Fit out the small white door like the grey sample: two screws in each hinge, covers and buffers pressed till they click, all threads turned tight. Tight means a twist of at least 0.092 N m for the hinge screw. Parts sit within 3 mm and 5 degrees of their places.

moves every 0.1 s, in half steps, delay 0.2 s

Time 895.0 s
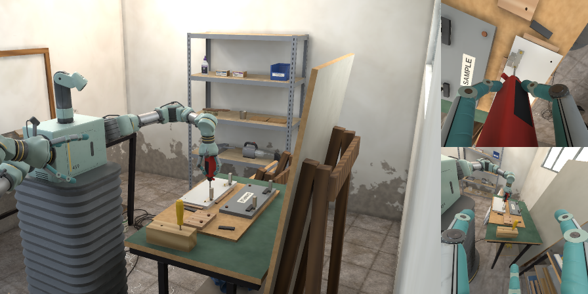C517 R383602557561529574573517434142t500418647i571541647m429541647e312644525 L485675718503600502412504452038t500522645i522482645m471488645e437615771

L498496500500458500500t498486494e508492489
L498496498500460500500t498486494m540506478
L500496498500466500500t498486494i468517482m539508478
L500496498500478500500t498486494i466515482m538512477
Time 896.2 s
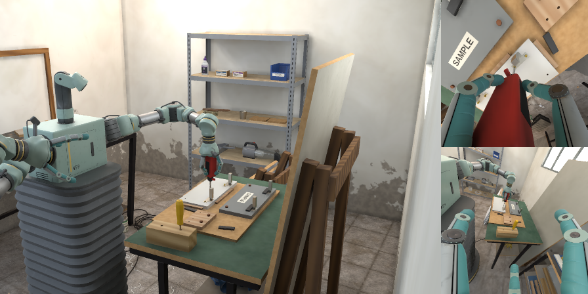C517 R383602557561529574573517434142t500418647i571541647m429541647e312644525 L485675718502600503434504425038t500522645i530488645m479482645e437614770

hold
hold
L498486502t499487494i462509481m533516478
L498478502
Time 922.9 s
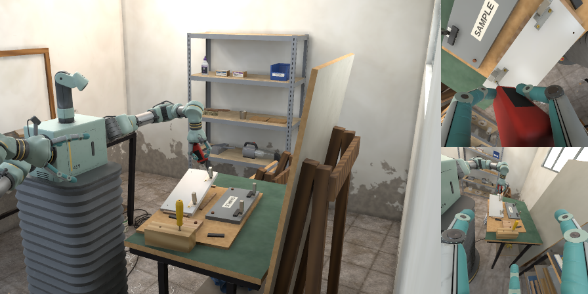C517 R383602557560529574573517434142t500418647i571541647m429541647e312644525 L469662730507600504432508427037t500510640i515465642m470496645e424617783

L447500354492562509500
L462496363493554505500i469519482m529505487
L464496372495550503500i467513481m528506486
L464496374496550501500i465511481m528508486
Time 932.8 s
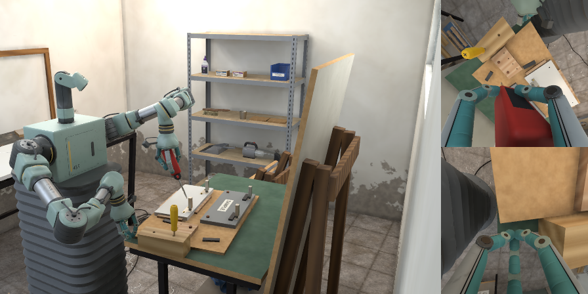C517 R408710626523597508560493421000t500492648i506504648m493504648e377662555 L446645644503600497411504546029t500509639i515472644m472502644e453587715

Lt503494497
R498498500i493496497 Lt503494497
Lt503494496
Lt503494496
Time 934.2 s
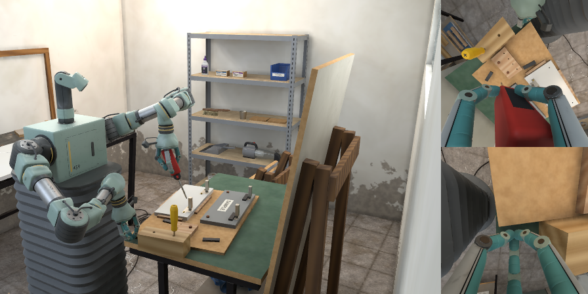C517 R409711627523597508560493421000t500492647i506503647m493503647e378661555 L446645643503600497411504546029t500509639i515472644m472502644e453587715

Lt503495497
Lt503495497
R498498500 Lt503494497
R498500500i495497497m505497497e501492496 Lt503494497
R498502500e503488496 Lt503494497
R498502500e505484497 Lt503494497
R499502504t500503498e506486499 Lt503494497
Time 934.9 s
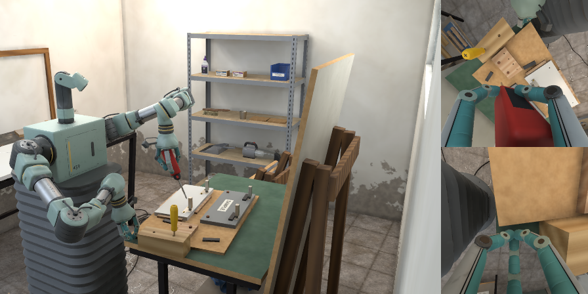C517 R409712627523597508560492421000t500492647i506503647m493503647e378660555 L446645643503600497411504546030t500509639i515472644m472502644e453587715

R501500508e510486502 Lt503495497
R502500511e513488506 Lt503495496
R504498513t500504498m505497497e515488509 Lt503494496
R505498515e518486511 Lt503494497
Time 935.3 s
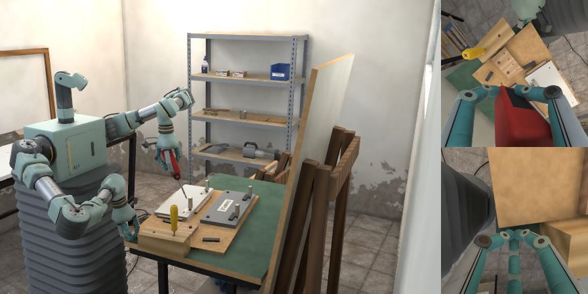C517 R409712627523597508560493421000t500491647i506503647m493503647e380658555 L446645643503600497411504546030t500509639i515472644m472502644e453587715

R507496518e520484514 Lt503495497
R508496522t500507497i491495494m509495494e521486516 Lt503495497
R511496528t500520487i474484477m526484477e523488520 Lt503494497
R516496533t500530475i462477456m538477457e524490523 L499496504t503494497
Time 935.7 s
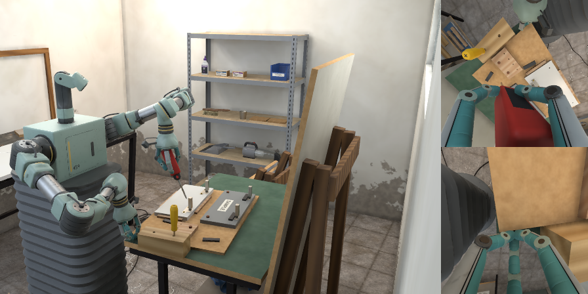C517 R409712629522597507560493421000t500494646i506504647m493504647e383655557 L445645643503600497411504546030t500509639i515472644m472502644e453587715

R521494540t500532471i460475448m540476449e526488525 Lt503494497
R523492543t500530472i461476449m539476450e528486527 Lt503495497
R526492545t500529474i461475450m540476451e528486527 Lt503495497
R516496533i460475450 Lt503495497
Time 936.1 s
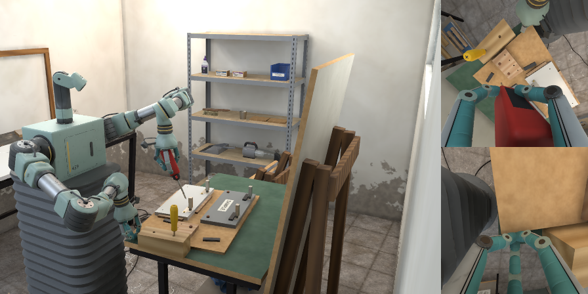C517 R411712633522597508560493421000t500497643i504505646m495504646e387652560 L445645642503600497411504546030t500509639i515472644m472502644e453587715

R513498529m541475451 Lt503495497
R511498520t500529476 Lt503495497m533495490
Rt500495505i501497501m501498501 Lt503494497
Lt503494497
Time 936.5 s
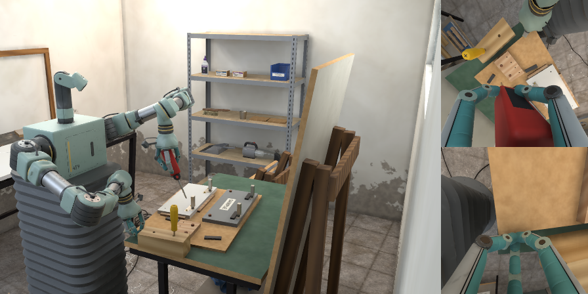C517 R412712636522597507560493420000t500498642i503506646m494504646e390651563 L445645643503600497411504546030t500509639i515472644m472502644e453587715

R508498514t500497504 Lt503495497
Rt500501499i491491494m511492493 Lt503495496
Rt500516489i472481477m529481476 Lt503495496
Rt500528477i460473455m541475455 Lt503495497
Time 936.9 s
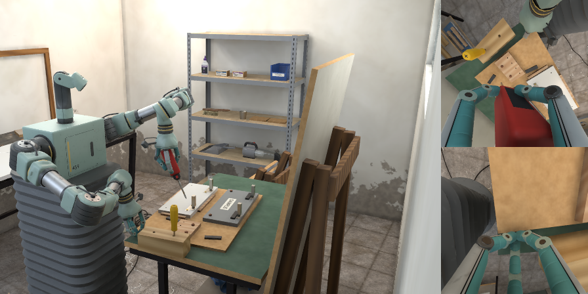C517 R413712636522597508560493420000t500497645i506507648m493506648e390651564 L445645643503600497411504546030t500509639i515472644m472502644e453587715

Rt500531473i458473447m543474447 Lt503494497
R504502509 Lt503494497
R504502511i460473448 Lt503494497
R507500516t500529475 Lt503495497
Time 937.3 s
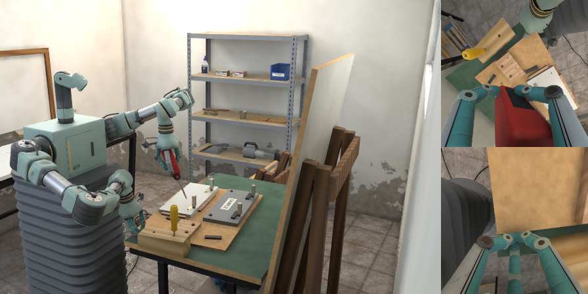C517 R413712637522597508560493421000t500499643i503506647m494504647e390651564 L446645643503600497411504546030t500509639i515472644m472502644e453587715

R510502522 Lt503495497
R515502529 Lt503495497
R520502536e519496528 Lt503494497
R525502543i461471449e525486531 Lt503494497
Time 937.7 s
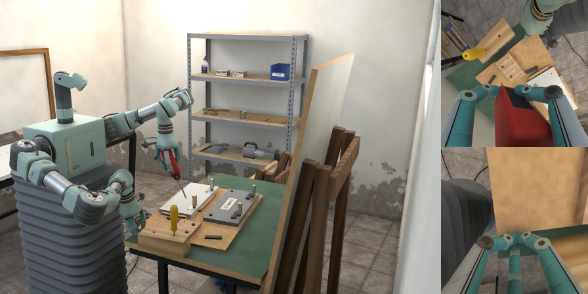C517 R414712638522597507560492420000t500500642i502508647m494504647e392651566 L445645643503600497411504546030t500509639i515472644m472502644e453587715

R530500550t500527477 Lt503495497
R534500557 Lt503495497
R530502550 Lt503495497
R530502546 Lt503495497
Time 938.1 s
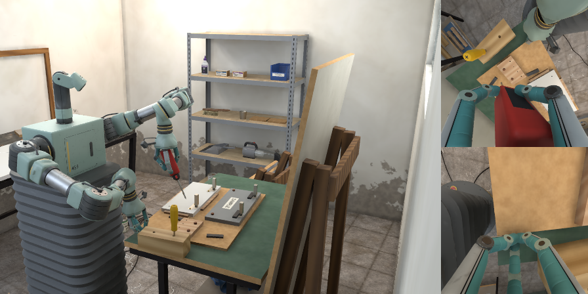C517 R416712644522597507560492420000t500500642i502508647m493504647e396648571 L445645643503600497411504546030t500509639i515472644m472502644e453587715

R526502545 Lt503495497
R528502546 Lt503495497
R528502548e518498538 Lt503495497
R530502548e520488538 Lt503495497
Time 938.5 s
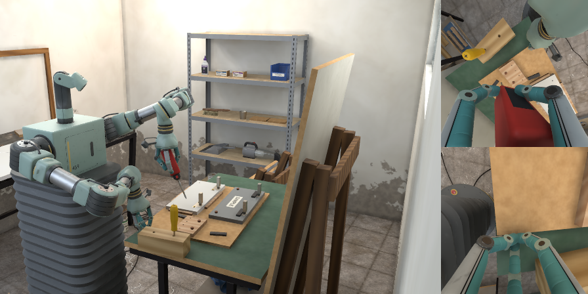C517 R420712649522597507560492420000t500500642i502508646m493504647e399648577 L445645643503600497411504546030t500509639i515472644m472502644e453587715

R530502548e520486538 Lt503495497
R530502548e516496537 Lt503495497
R528502548 Lt503495497
R528502546 Lt503495497
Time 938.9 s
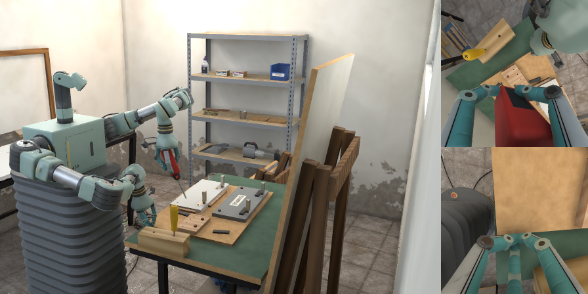C517 R423712655522597507560492420000t500500641i502508646m493504647e402645583 L445645643503600497411504546030t500509639i515472644m472502644e453587715

R526502545 Lt503495497
R525502543 Lt503495497
R523502539 Lt503495497
R520502534 Lt503495497
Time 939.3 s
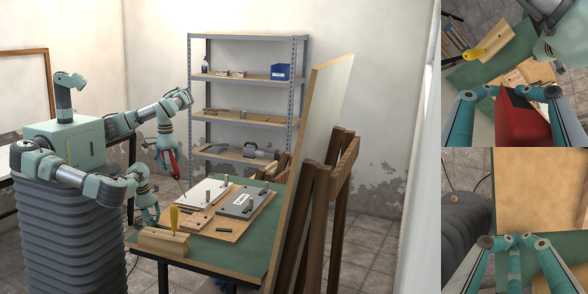C517 R426712660522597507560492420000t500500642i502508646m493504647e404645588 L445645643503600497411504546030t500509639i515472644m472502644e453587715

R517502528 Lt503495497
Lt503495497
Lt503495497
Lt503495497
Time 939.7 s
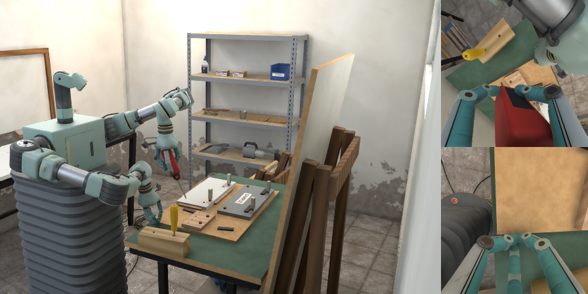C517 R427712663522597507560492420000t500500642i501508646m493504647e405645591 L445645643503600497411504546030t500509639i515472644m472502644e453587715

Lt503495497
R508502512 Lt503495497
Lt503495497
Lt503495497
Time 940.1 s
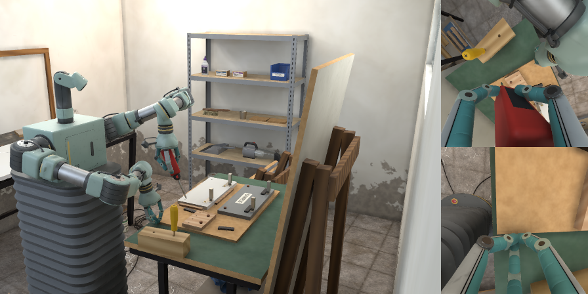C517 R428712664522597507560492420000t500500642i501508646m493504647e405646591 L445645643503600497411504546030t500509639i515472644m472502644e453587715

Lt503495497
R503500505 Lt503495497
R500498500 Lt503495497
R493494493 Lt503495497
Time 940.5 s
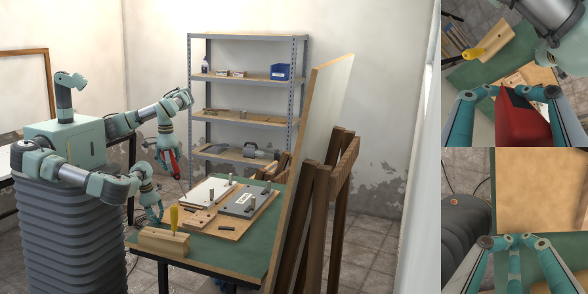C517 R428712664522597508560492420000t500500642i502508646m493504647e405646592 L445645643503600497411504546030t500509639i515472644m472502644e453587715

R486488485t500528476 Lt503495497
R477482471502500498500 Lt503495497
R467474459505500497500 Lt503495497
R457470445507500495500 Lt503495497
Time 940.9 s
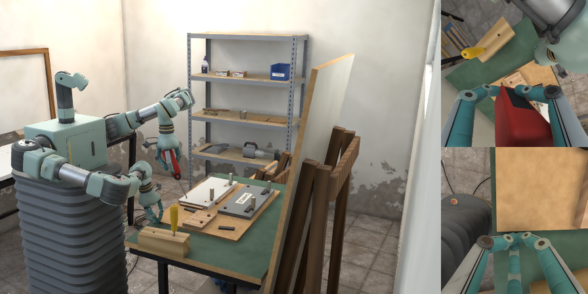C517 R427711663523597508560493421000t500499642i502508647m493503647e404645589 L446645644503600496411504546030t500509639i515472644m472502644e453587715

R450464438509500494500e468496417 Lt503495497
R447462433512498492500 Lt503495497
R444460429514498490500 Lt503495497
R445462425514498488500t500525480i464473456m541477455 Lt503495497
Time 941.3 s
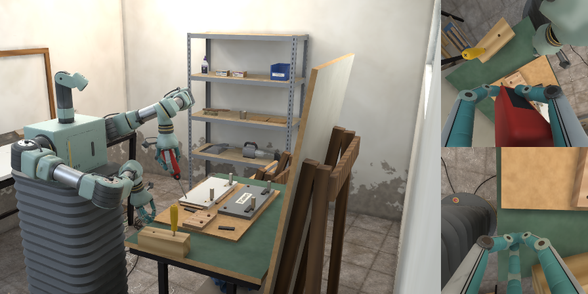C517 R420705652526596513560495420000t500499642i502508647m493503647e399643575 L446645643503600497411504546030t500509639i515472644m472502644e453587715

R447466421514500488500t500520484i468476465m536480464 Lt503495497
R452472416514500490500t500514489i474480475m530484474 Lt503495497
R459478411514500490500t500509493i481484483m524488482 Lt503495497
R466484406514498490500t500504496i488489490m516493489 Lt503495497
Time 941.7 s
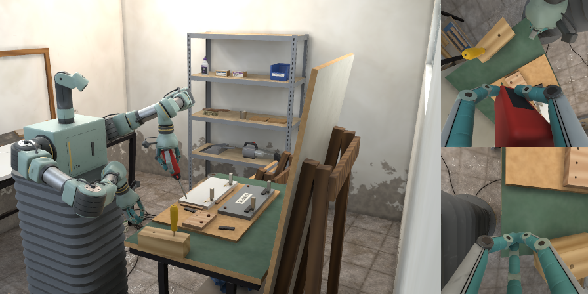C517 R411699639533592522561497420000t500498643i502507647m493503647e388642557 L446645643503600497411504546030t500509639i515472644m472502644e453587715

R473488404514498488500t500498500i496495496m508498496 Lt503495497
R475490402514498488500t500496501i499496498m505500498 Lt503495497
R477492402514498488500 Lt503495497
R484496408514498488500m505500498 Lt503495497
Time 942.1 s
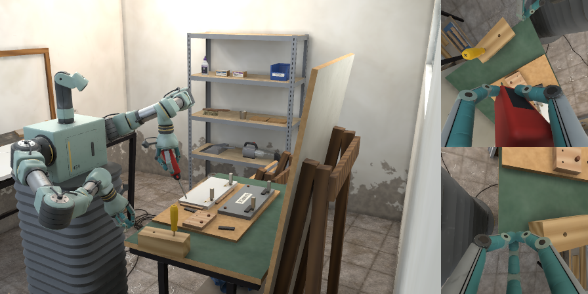C517 R406697623538587530561501421000t500494643i505506647m492503648e365643538 L446645643503600497411504546030t500509639i515472644m472502644e453587715

R495500414514500490500i497497498 Lt503495497
R514506425514500490500 Lt503495497
R532512435514500488500 Lt503495497
R547518443514498488500 Lt503495497
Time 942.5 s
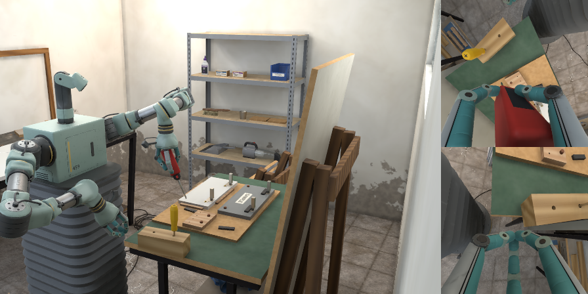C517 R405697607543582538562504422000t500493644i505505647m492503648e341642527 L445645643503600497411504546030t500509639i515472644m472502644e453587715

R556522447514498488500i496498498 Lt503495497
R560522450514498488500 Lt503495497
R560522452514500488500m506500498 Lt503495497
R558522458514500490500t500501500 Lt503495497
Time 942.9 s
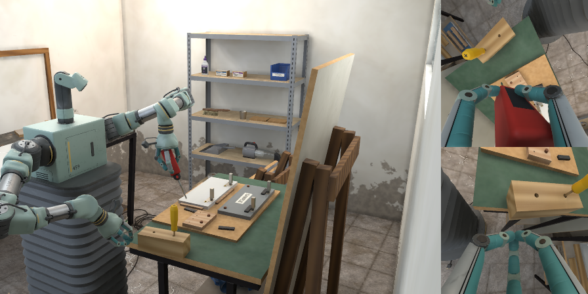C517 R415701597548575545563506423000t500493644i505505647m492503648e334643526 L446645643503600497411504546030t500509639i515472644m472502644e453587715

R555522465512500492500 Lt503495497
R553518479509500494500 Lt503495497
R546514492505500493500i496497498 Lt503495497
R543510508 Lt503495497
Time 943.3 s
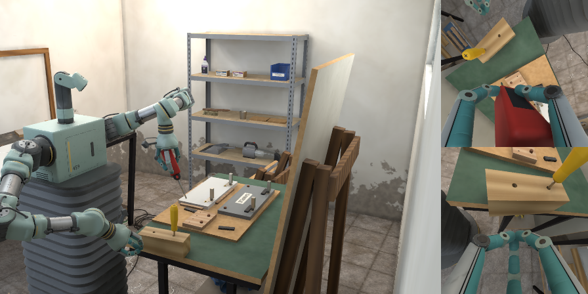C517 R425705591552569551564509423000t500493644i505506647m492503648e336645527 L445645643503600497411504546030t500509639i515472644m472502644e453587715

R538510517 Lt503495497
R537508523500500500500 Lt503495497
R534508524 Lt503495497
R532506524 Lt503495497
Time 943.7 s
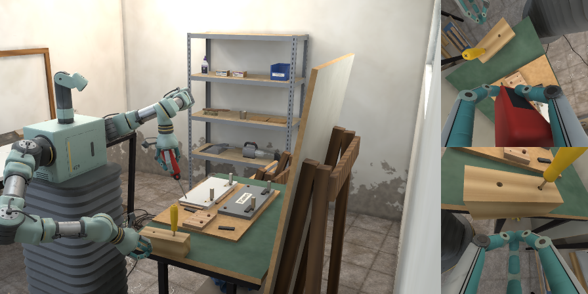C517 R432707592553567552564509424000t500493644i505506647m492503648e342648529 L446645643503600497411504546030t500509639i515472644m472502644e453587715

R529506519 Lt503495497
R522502514 Lt503495497
R514500511 Lt503495497
R508498510 Lt503495497
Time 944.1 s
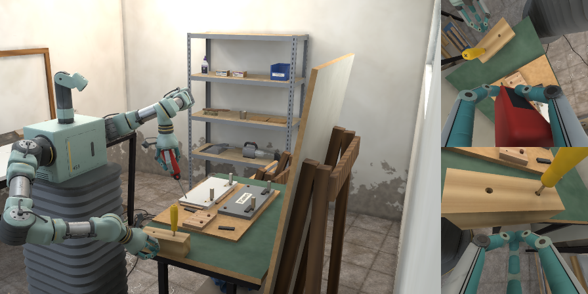C517 R438708596553567552564509424000t500493644i505506647m492503648e348650531 L446645643503600497411504546030t500509639i515472644m472502644e453587715

R504498513 Lt503495497
R503498517 Lt503495497
R504498521t500501501 Lt503495497
R506496523 Lt503495497
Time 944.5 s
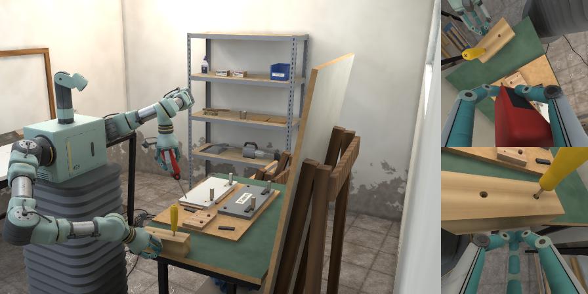C517 R439709597553567552564509424000t500493644i505506647m492503648e350650532 L446645643503600497411504546030t500509639i515472644m472502644e453587715

R506496525 Lt503495497
R506496525t500501500 Lt503495497
R505498527t500503499i491494495m510497495 Lt503495497
R507498530t500513492i479487483m523489483 Lt503495497
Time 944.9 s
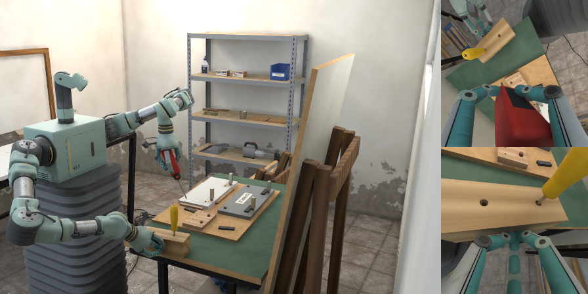C517 R441709601553567552564509424000t500495644i505506647m492504648e352651533 L446645643503600497411504546030t500509639i515472644m472502644e453587715

R507498530t500516489i474484478m528487477e523500510 Lt503495497
R507496528t500510494i482488486m520491486 Lt503495497
R507496528t500516489i474482476m529485475 Lt503495497
R507496528t500527478i463475455m540478454 Lt503495497
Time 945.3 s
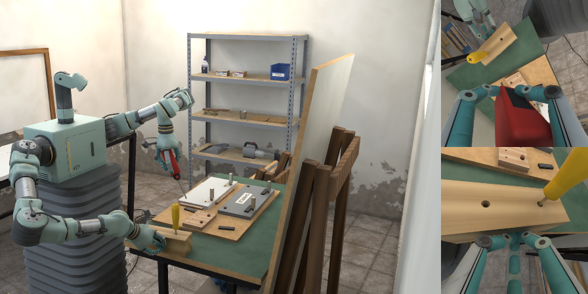C517 R442709605553567552564509424000t500497642i504507646m493504647e355652535 L445645643503600497411504546030t500509639i515472644m472502644e453587715

R507496530t500530475i461474449m542477448 Lt503495497
R507496530i461473450 Lt503495497
R507496530m543476449 Lt503495497
R506498525t500527477 Lt503495497
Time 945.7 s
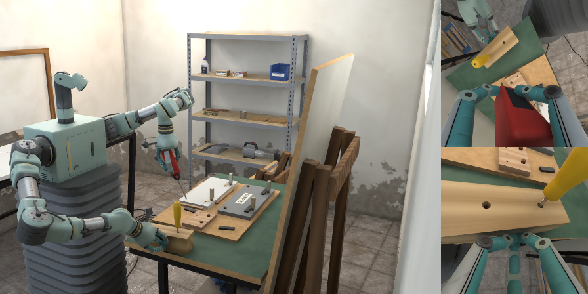C517 R443709609553567552564509424000t500499641i502508646m493504647e358653537 L445645643503600497411504546030t500509639i515472644m472502644e453587715

R504498521 Lt503495497
R501498514 Lt503495497
Rt500528477 Lt503495497
Ri461471450m543475448 Lt503495497
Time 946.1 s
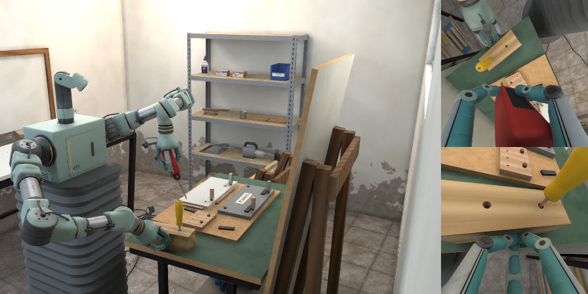C517 R445709612553567552564509424000t500499641i502507646m493504647e360654538 L446645643503600497411504546030t500509639i515472644m472502644e453587715

Lt503495497
Lt503495497
Lt503495497
Lt503495497
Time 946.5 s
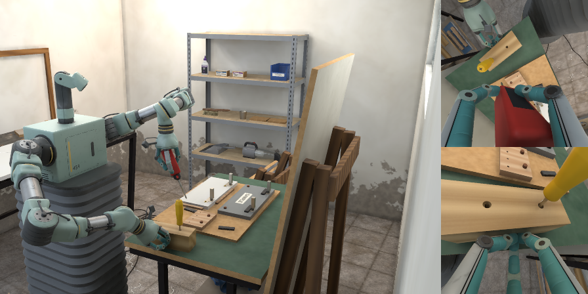C517 R445709613553567552564509424000t500499642i501507646m493503647e360654538 L446645643503600497411504546030t500509639i515472644m472502644e453587715

Lt503495497
Lt503495497
R495494495 Lt503495497
R490490490t500525479i465473457m541478455 Lt503495497
R482484476t500520485i470476467m536481465 Lt503495497
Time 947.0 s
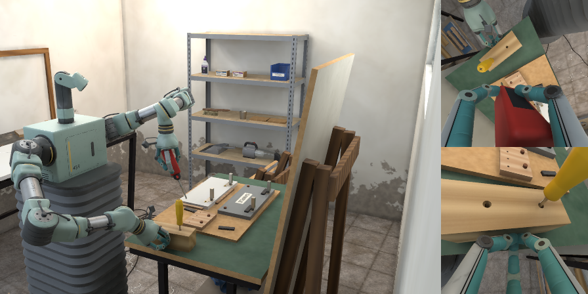C517 R445709612553567552564509424000t500499642i501508646m493502647e360654538 L446645643503600497411504546030t500509639i515472644m472502644e453587715

R472480464t500515489i475480475m531485474 Lt503495497
R462470450t500509494i482484484m524489483 Lt503495497
R454460441t500503497i489489491m516494490 Lt503495497
R447450432t500497500i497494497m508499496 L494498497502502500500t503495497
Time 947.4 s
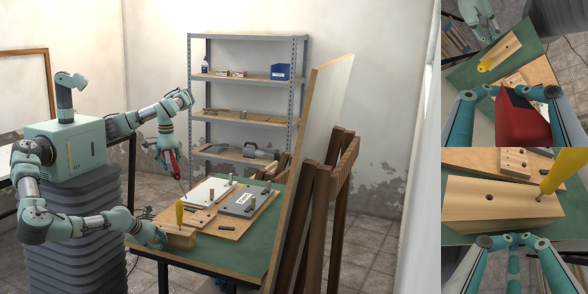C517 R441706607553567552564509424000t500498642i502507646m492502647e355651534 L446645643503600497411504546030t500509639i515472644m472502644e453587715

R445442425t500496501i499496499m505501498 L491504492503504505500t503495497
R441436422i499496498 L485512481506508511500t503495497
R439430422 L479520472511512516500t503495497
R437430420 L472528462514518523500t503495497
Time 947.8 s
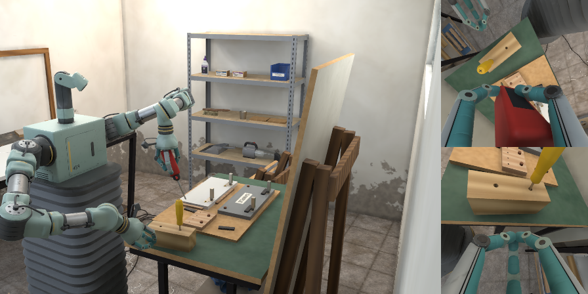C517 R432697594553567552564509424000t500494643i504506647m492503648e341642527 L445646642500600498412501548030t500509639i515472644m472502644e453588713

R439428420 L467536455515522527500t503495497
R437428420i497497498 L466540451515524531500t503495497
R439428422 L466540451514522533500t503495497
R442432427 L471536458513520529500t503495497
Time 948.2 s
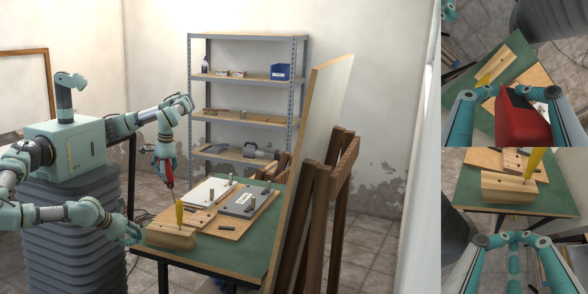C517 R421685579553567552564509424000t500493643i505506647m492503648e325634523 L439652634485599508420483557030t500509639i515472644m472502644e455592700

R451440436 L475530467510516524500t503495497
R462452452 L482522478505510517500t503495497
R473466469 L490514490502506511500t503495497
R484480485 L494506497t503495497
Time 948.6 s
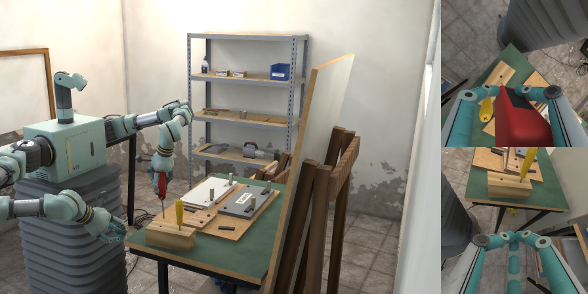C517 R412674567553567552564509424000t500493643i505506647m492503648e312629523 L434659628471594517430467563030t500509639i515472644m472502644e454598688

R493488495t500500501 Lt503495497
Rm506500498 Lt503495497
Lt503495497
Lt503495497
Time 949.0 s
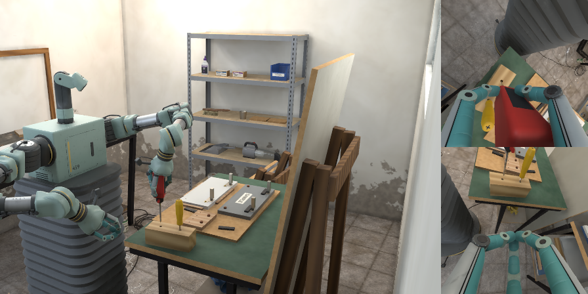C517 R410672564553567552564509424000t500494644i505506647m492503648e309628523 L434660627469593518432465564030t500509639i515472644m472502644e454599687

Lt503495497
L499496504500500500500t503495497
R499498504i496497498 Lt503495497
R501498506 Lt503495497
Lt503495497
Lt503495497
Lt503495497
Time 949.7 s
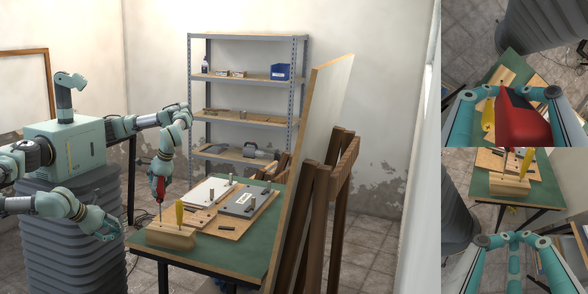C517 R410672565553567552564509424000t500494644i505506647m492504648e309628523 L434660627469593518432465564030t500509639i515472644m472502644e454599687

Lt503495497
Rt500501500 Lt503495497
Lt503495497
Lt503495497
Lt503495497
Lt503495497
Rm507499497 Lt503495497
Lt503495497
Lt503495497
Lt503495497
Lt503495497
Lt503495497
L499496506t503495497
Lt503495497
Lt503495497
Lt503495497
Lt503495497
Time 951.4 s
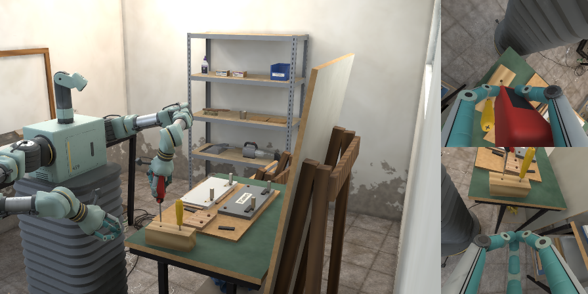C517 R410672565553567552564509424000t500494644i505506647m492504648e310628523 L434660627469593518432465564030t500509639i515472644m472502644e454599687

Lt503495497
Lt503495497
Lt503495497
Lt503495497
Lt503495497
Lt503495497
Lt503495497
Rt500501501 Lt503495497
Lt503495498
Ri495496498 Lt503495498
Rm507499497 L499498504t503495497
L499502506t503495497
L497508506t503495497i468522476
L497512508t503495497
L497516506t503495497
L499520506t503495497
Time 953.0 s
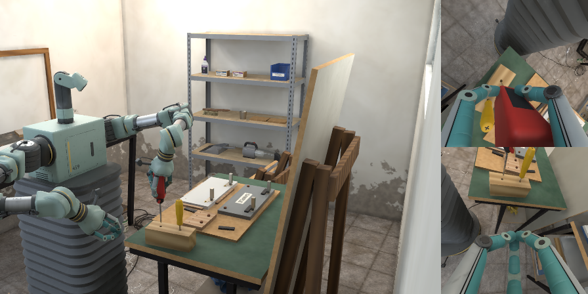C517 R410672565553567552564509424000t500495645i505506648m492504648e310628523 L434661627469593518432465564029t500509639i515472644m472502644e455600687

L499524504t503495497
L499528504t503495497
L500532502t503495497
L500538502t503495497
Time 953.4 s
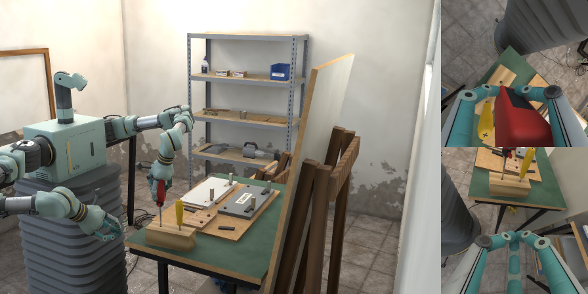C517 R410672565553567552564509424000t500495645i505506648m492504648e310628523 L434666628469593518432465564029t500509639i515472644m472502644e455603687

L500550502t503495497
L499564504t500491495i478531483m536501483
L499564506
L499536504t500491495
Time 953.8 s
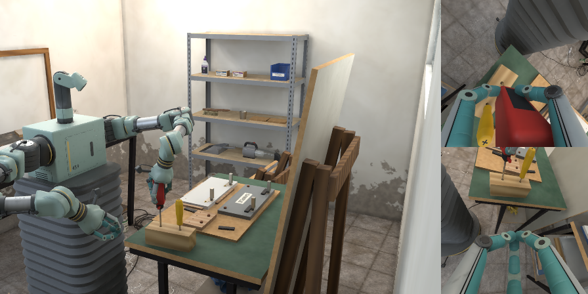C517 R410672565553567552564509424000t500495645i505506648m492504648e310628523 L433672628470594518431465564029t500509639i516473644m472503644e456608687

L495522505i474526481m534501484
L493512505i472524481
hold
Li472523481
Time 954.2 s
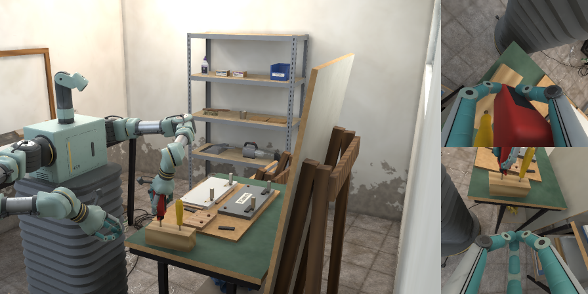C517 R411672565553567552564509424000t500495645i505506648m492504648e309628523 L434680628469593518431465564028t500510640i519478645m474504643e457612687

hold
hold
L499498504t500494497i482515491m520505492
Lt500499499i497503499m504500499
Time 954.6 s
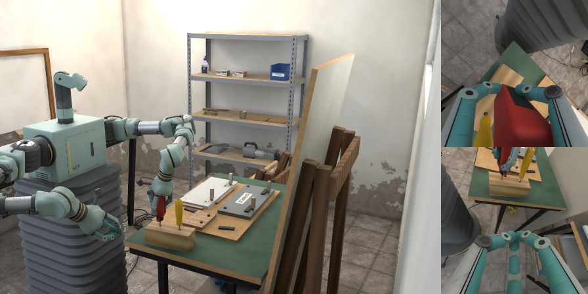C517 R410672565553567552564509424000t500495645i505506648m492504648e309628523 L434681628469593518431465564028t500510640i518477645m474504643e457612687

Lt500501500i501500500m499499500
Lt500503500i502499500m498498500
Lt500504500i503499500m498498500
Lt500511502i506499500m497494501
